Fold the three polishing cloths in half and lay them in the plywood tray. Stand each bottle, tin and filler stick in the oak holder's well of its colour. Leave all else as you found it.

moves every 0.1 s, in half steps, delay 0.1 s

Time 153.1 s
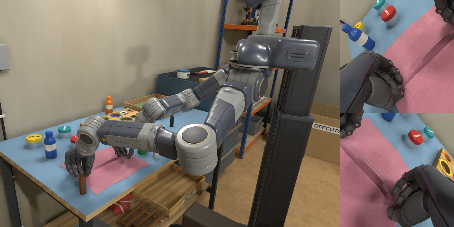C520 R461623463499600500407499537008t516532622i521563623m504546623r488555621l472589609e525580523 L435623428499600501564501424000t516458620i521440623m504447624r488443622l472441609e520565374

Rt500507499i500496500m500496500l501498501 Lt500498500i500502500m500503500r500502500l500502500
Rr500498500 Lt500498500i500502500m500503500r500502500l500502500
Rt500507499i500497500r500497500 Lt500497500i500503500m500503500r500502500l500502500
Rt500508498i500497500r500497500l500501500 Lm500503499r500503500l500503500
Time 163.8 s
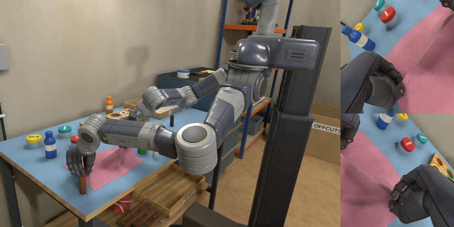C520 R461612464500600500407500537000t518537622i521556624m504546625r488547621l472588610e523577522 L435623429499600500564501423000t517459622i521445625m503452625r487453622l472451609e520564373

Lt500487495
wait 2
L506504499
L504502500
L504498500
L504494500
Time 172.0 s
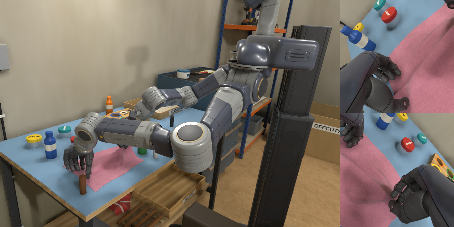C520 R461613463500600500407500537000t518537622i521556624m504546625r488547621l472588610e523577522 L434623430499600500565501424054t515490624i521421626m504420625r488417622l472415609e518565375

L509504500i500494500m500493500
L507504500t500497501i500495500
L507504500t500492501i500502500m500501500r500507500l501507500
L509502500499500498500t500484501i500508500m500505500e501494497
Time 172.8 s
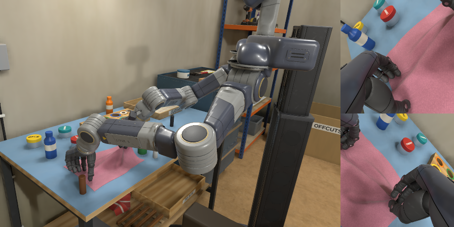C520 R461612463500600500407499537000t518537622i521556624m504546625r488547621l472588610e523577522 L436623429500600500565500424043t515483624i521428625m504421625r488422622l473421610e520564373

L502504503t501495499r500508500l500508500
Lt500498500m500505500r500506500l500506500
Lm500504500r500505500l500504500
Lt500500501m500504500l500503500
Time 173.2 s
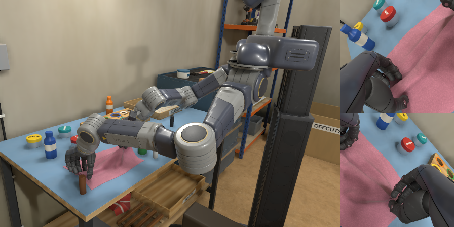C520 R461613463500600500407500537000t518537622i521556624m504546625r488547621l472588610e523577522 L435623429499600500565501424035t515479624i520431625m504426625r488432622l473430610e520564374

Ll500503500
Lt500499500i500501500m500504500r500502500
Lt501493499i500505500m500505500r500502500l500502500
Lt501487497i500508499m500506499r500502500l500502500
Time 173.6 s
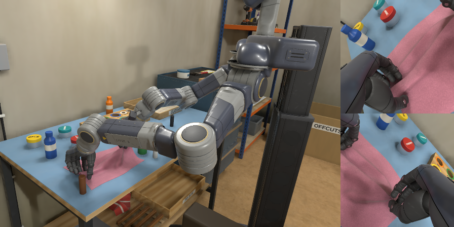C520 R461613463500600500407500537000t518537622i521556624m504546625r488547621l472588610e523577522 L435623429499600500565501424033t515478624i520432625m504429625r488435622l473433610e520564373

Lt501484496i500508498m501508498r500502500
Lt501488497i500507498m501508498r500503500l500503500
Lt501493499i500505499m500507499r500503500l500503500
Lm500506500r500503500l500503500
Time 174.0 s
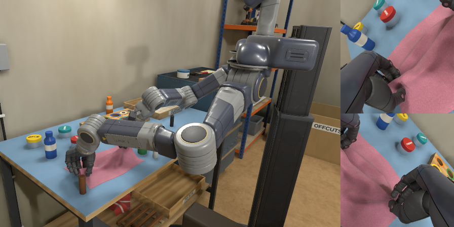C520 R461613463500600500407500537000t518537622i521556624m504546625r488547621l472588610e523577522 L435623429499600500565501424010t516463621i520441623m504434624r488438622l473436610e520564374

Lt500497500i500503500m500506500r500503500l500503500
L503502501t500496499i500503500m500506499r500503500l500503500
Lt500495499i500504500m500506499r500504500l500504500
Li500504499m500506499
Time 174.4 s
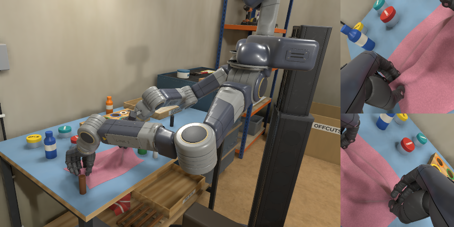C520 R461613463500600500407500537000t518537622i521556624m504546625r488547621l472588610e523577522 L435623429499600500565501424004t516460621i520445623m504438624r488442622l472440610e519564374

Lt500495498i500504499r500503500l500503500
Lt500494498i500505499m500505499r500503500l500503500
L502502499m500505499
Lt500493498
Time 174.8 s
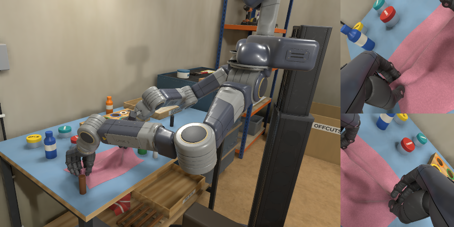C520 R461613463500600500407500537000t518537622i521556624m504546625r488547621l472588610e523577522 L435623429499600500565501424001t516460621i521446624m504443624r488447622l472444610e519564374

Lt500492498i500506498m500505499r500502500l500502500
L502502499
Lt500491497i499507498r500502500l500502500
Lm501504499
hold
Lt500490497i500508498m500504499r500501500l500501500
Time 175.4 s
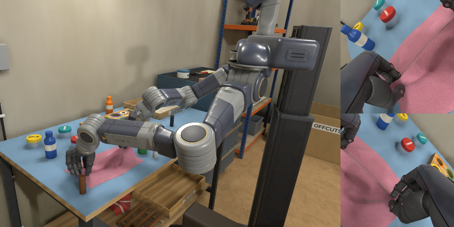C520 R461613463500600500407500537000t518537622i521556624m504546625r488547621l472588610e523577522 L435623429500600500565501424000t516460622i521446625m504445624r488449622l472447610e519564374

hold
Lt500489496r500501500l500502500
Lt500488496i499509497m501505499r500502500
L503504501
Ll501501500
Lt500487495r500501500l501501500
L502504499t500486495i499509496m500505498
hold
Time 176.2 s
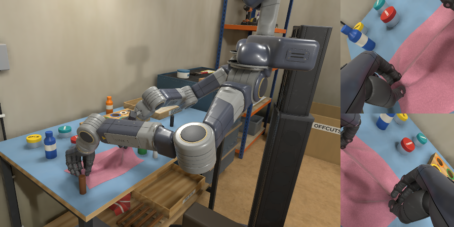C520 R461613463500600500407500537000t518537622i521556624m504546625r488547621l472588610e523577522 L435623430500600500565501424000t516461623i521447625m504447625r488452622l473450610e519564374

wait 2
L502502499l500501500
R501498502 L502500499
L502496499
L502494499
R503496501499502498500 L503490501
L503488501r500501500
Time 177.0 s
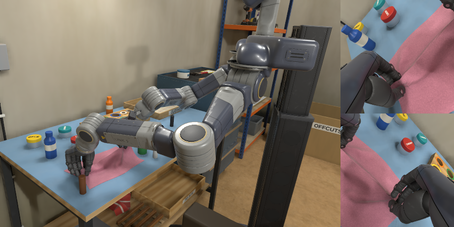C520 R461612463500600500407500537000t518537622i521556624m504546625r488547621l472588610e522577522 L435622429500600500565500424000t516461623i521447625m504448625r488452622l473451610e519563374

R504496502 L503488501
R504496502 L503488501
R501496502 L503486501
R501494502 L503484501
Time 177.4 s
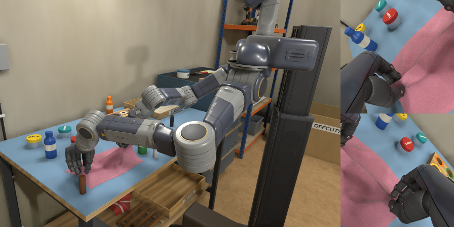C520 R461612463501600500407501538000t518537622i521556624m504546625r488547621l472588610e522576522 L435619429500600500565500424000t516461623i521447625m504448625r488453622l473451610e519562373

R503492501 L504482500
R503492501 L504480500
R503492501 L503478501
R503490501 L503478501
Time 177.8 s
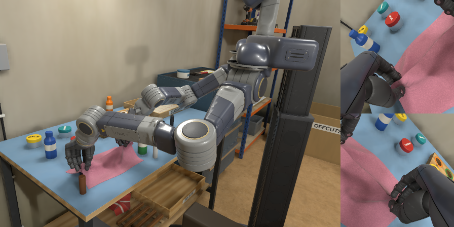C520 R461610463500600500407500537000t518537622i521556624m504546625r488547621l472588610e522576522 L435615429500600500565500424000t516461623i521447625m504448625r488453622l473451610e519561372

R503486501 L503478501e494482497
R503484501e492488502 L502476499e495484496
R501478502501500502500 L502474499e497492499
R500470500502500503500 L502470499501500502500e499490498
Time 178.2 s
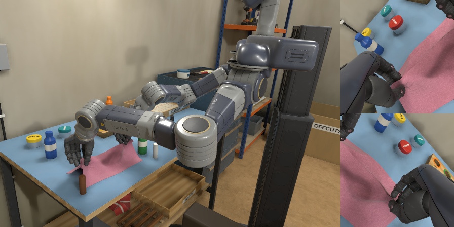C520 R461607463500600500407500538000t518537622i521556624m504546625r488547621l472588610e521574522 L435610428500600500565500424000t516461623i521447625m504448625r488453622l473451610e519558371

R501466497 L500466500
R501464497501500502500 L500466500502500503500
R500464500502500503500 L500464500
R500466500 L501464497501500502500
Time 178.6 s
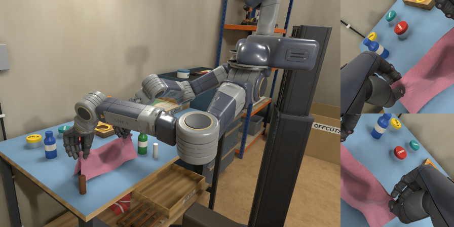C520 R460599463498600502407498537000t518537622i521556624m504546625r488547621l472588610e519570521 L434603428498600501565503424000t516461623i521447625m504448625r488453622l473451610e519555370

R500464500502500503500 L501464497501500502500
R500464500 L501464497502500503500
R499466498501500502500 L502466499e500484496
R501470497501500502500 L502468499501500502500e498482497
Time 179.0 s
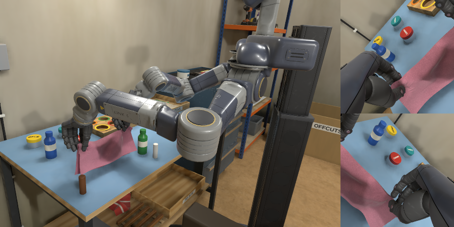C520 R460592462496600503407496537000t518537622i521556624m504546625r488547621l472588610e518567519 L434596427496600503565505424000t516461623i521447625m504448625r488453622l473451610e520552369

R502472499501500502500 L500472500501500502500e497488499
R501476502501500502500 L500476500e498496501
R501482502501500502500 L500482500501500502500e498498501
R502486499 L503486501e497492499
